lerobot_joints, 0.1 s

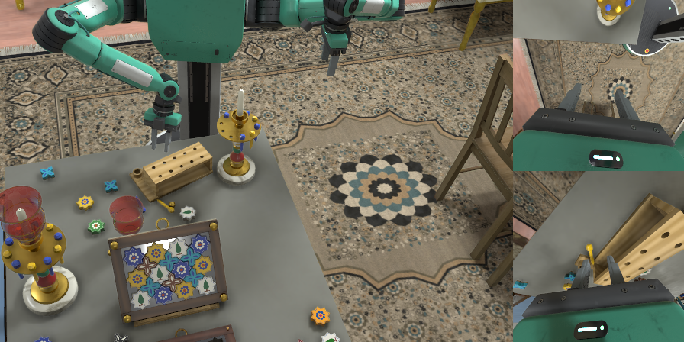R joints 113 20 -130 130 -116 64 -51, 460 -98 886, 37 -9 -92, 24 97 0, 33. L joints 137 66 -102 104 -63 115 -40, 457 402 1260, 1 0 -100, -99 -14 -1, 65. Torso joints 608. Base. Camera 1793 105 2298, -66 6 -75, 1 100 7
{"right_j1.pos": 112.6, "right_j2.pos": 19.6, "right_j3.pos": -130.4, "right_j4.pos": 129.8, "right_j5.pos": -115.6, "right_j6.pos": 64.3, "right_j7.pos": -50.7, "right_grip.pos": 30, "left_j1.pos": 137.4, "left_j2.pos": 66.2, "left_j3.pos": -102.0, "left_j4.pos": 104.1, "left_j5.pos": -63.2, "left_j6.pos": 115.0, "left_j7.pos": -40.0, "left_grip.pos": 59, "t1.pos": 608.1, "forward.pos": 0.0, "left.pos": 0.0, "turn_left.pos": 0.0}

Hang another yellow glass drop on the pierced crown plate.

{"right_j1.pos": 105.1, "right_j2.pos": 23.6, "right_j3.pos": -129.1, "right_j4.pos": 128.5, "right_j5.pos": -122.3, "right_j6.pos": 69.5, "right_j7.pos": -49.7, "right_grip.pos": 30, "left_j1.pos": 137.5, "left_j2.pos": 66.3, "left_j3.pos": -102.0, "left_j4.pos": 104.2, "left_j5.pos": -63.2, "left_j6.pos": 115.1, "left_j7.pos": -40.0, "left_grip.pos": 59, "t1.pos": 608.2, "forward.pos": 0.0, "left.pos": 0.0, "turn_left.pos": 0.0}
